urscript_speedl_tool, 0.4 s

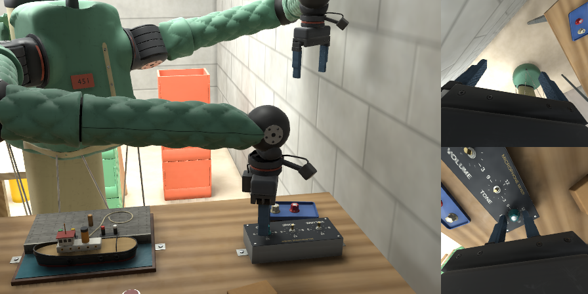R 86 486 861, 0 100 0, -17 0 -99, 34. L 249 260 1326, 0 100 0, -72 0 -70, 110. Camera 1349, 0 34 94, 100 1 0

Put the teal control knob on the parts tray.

speedl(in_tool([0.002, 0.001, -0.014, 0.00, -0.01, 0.00]), a=5) # right
rq_move(255) # right
speedl(in_tool([0.000, 0.000, 0.000, 0.00, 0.00, 0.00]), a=5) # left
rq_move(0) # left
